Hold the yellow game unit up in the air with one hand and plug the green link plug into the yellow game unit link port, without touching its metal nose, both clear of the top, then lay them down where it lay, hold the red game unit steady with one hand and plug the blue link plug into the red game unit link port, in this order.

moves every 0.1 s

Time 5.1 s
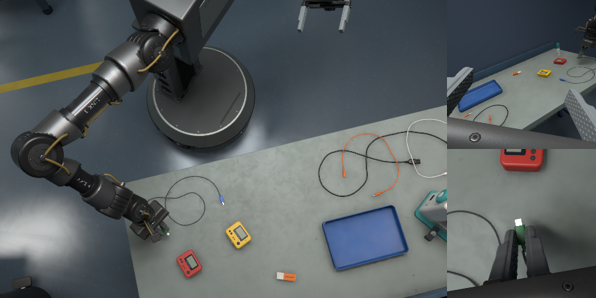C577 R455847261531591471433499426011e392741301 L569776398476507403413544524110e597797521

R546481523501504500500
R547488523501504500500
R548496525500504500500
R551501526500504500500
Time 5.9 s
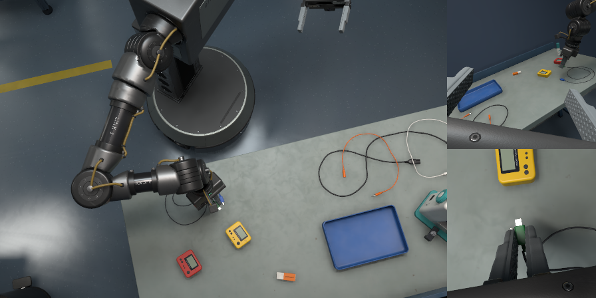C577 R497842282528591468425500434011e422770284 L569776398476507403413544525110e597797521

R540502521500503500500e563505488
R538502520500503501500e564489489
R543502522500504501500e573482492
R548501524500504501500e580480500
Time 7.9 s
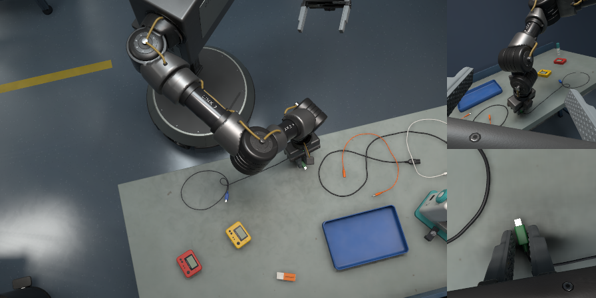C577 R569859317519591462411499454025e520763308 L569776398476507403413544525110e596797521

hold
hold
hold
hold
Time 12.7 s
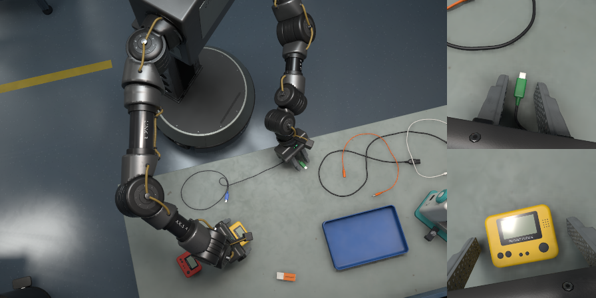C577 R513858257534591525559501419104e449761279 L569858316545575452427500432032e559812418

hold
hold
R500500499500500500460 L500503501501500500468
R501500499500500500460
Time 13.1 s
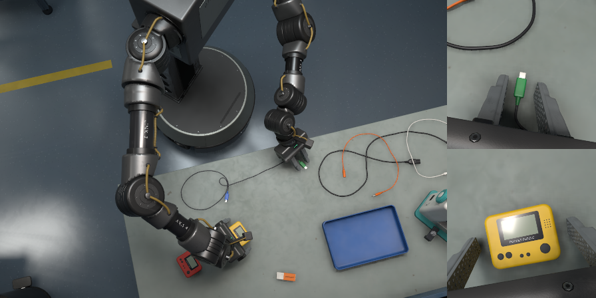C577 R513858258534591525559500419101e449762279 L569858316545575451427500432032e559812418

R501500500500500500460
R500500500500500500460
R500500500500500500460
R500500500500500500490
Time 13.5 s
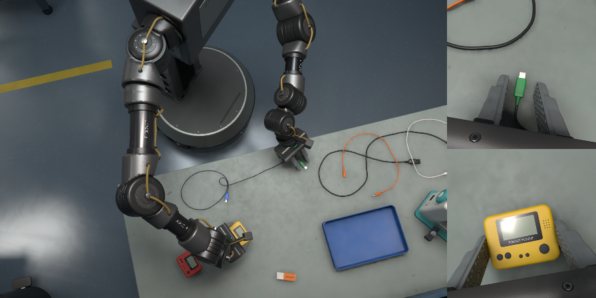C577 R513858258534591525559500419074e449762279 L568858316545575451426500432025e559812418

R500500500500500500490
R500500500500500500490 L503503502500500500500
hold
hold
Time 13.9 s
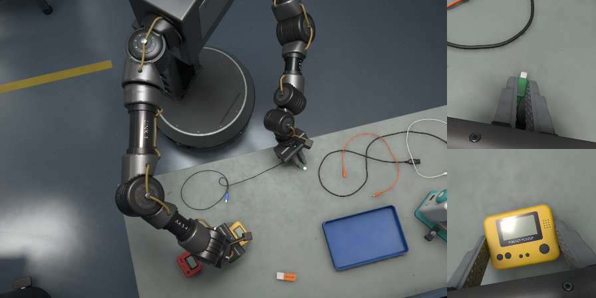C577 R512858258534591525559500419074e449762279 L568858316545575451426500432011e559812418

hold
hold
hold
R501494501501500500500 L502496501
R503487502502501500500 L502489501500500501500
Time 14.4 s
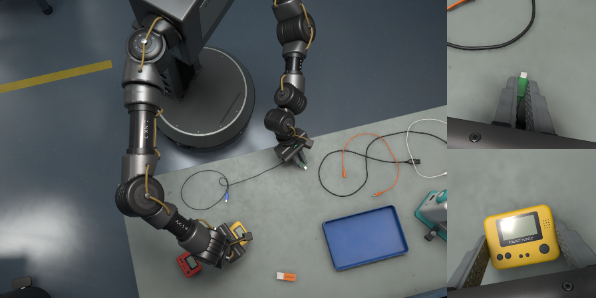C577 R513857258534591526559501419074e449761279 L569857316544575452426500432011e559812418

R507481507504502501500 L500479501497499502500
R512478514507504503500 L498475502494498503500
R520479521512506504500 L498476503490496506500
R525483525515507504500 L499482504487494508500
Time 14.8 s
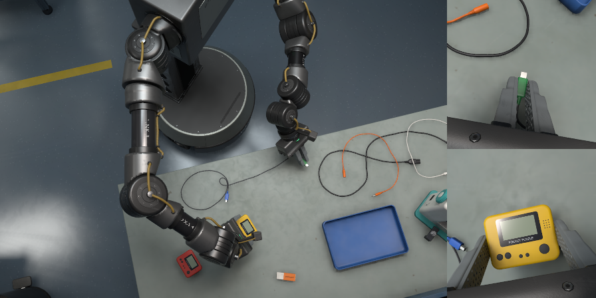C577 R519848264533588535552514416074e452758278 L568847317541573445430487430011e561814421

R527486527517507505500 L498486503486494509500
R527486528517508505500 L497486503485494509500
R527485527517508505500 L497485503484494509500
R527484528517508505500 L497485504484493510500
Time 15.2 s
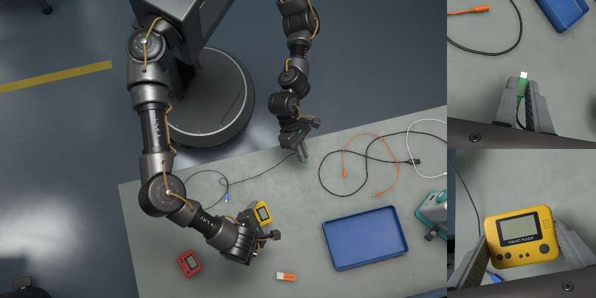C577 R531842276532579553540539417074e463759279 L567841318537565434440462429011e565818428

R527485528517508505500 L498486504484493510500
R527486527517508504500 L498486504484494509500e506508516
R528485527517508504500 L497485504484494509500
R527485526517508504500 L497485504485494509500
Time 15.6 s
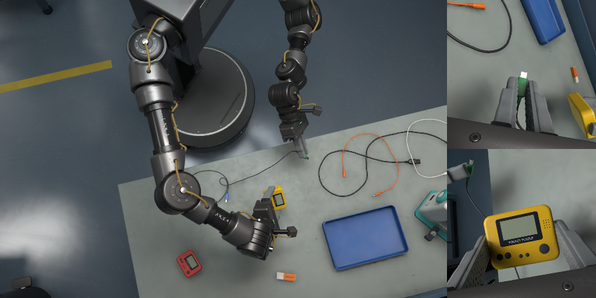C577 R543836287534566567528561426074e472762281 L566835320536554423454439436011e567822435

R527484526517508505500 L498485504485494509500
R528484527517508505500 L499485505484493509500
R528484526517508505500 L499485505484493509500
R528484526517508504500 L498485505484494509500
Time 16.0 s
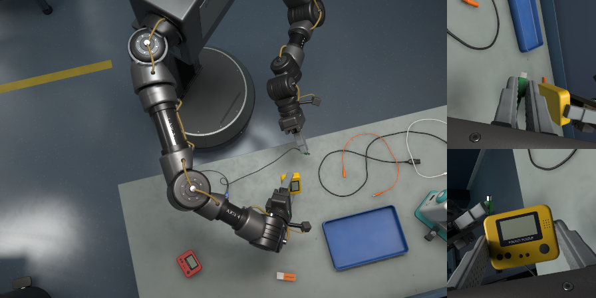C577 R555829298538550578514580441074e478767283 L565829322537540416470420448011e570823439

R528484526517508504500 L497484504484494509500
R528484525517508504500 L498484505484493509500
R528484525517508505500 L499485505485493509500
R528484525517508505500 L499485505485493509500
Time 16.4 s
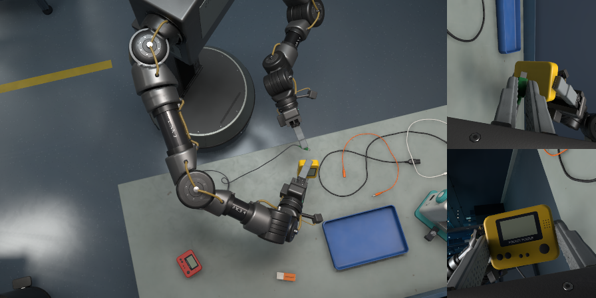C577 R567823309545533583502593462074e482775285 L564822324540526412487407466011e570824441

R528484525516508504500 L499484505484493509500
R528484525516508504500 L499485506484494509500e484511500
R528484524517509505500 L499485506484494510500e482512500
R528485523517508504500 L500485506484493509500e483510497
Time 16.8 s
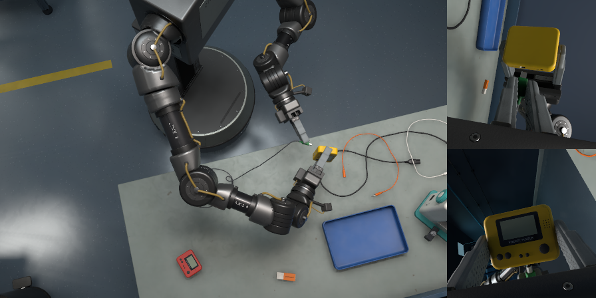C577 R580816319553516583492599486074e484787289 L564815326545512412503401488011e564828441

R522488518514507503500 L504487504487494507500
R517491513510505503500 L510492502490496506500
R509494507505503502500 L516496499494498504500
R504497504502501500500 L518500498
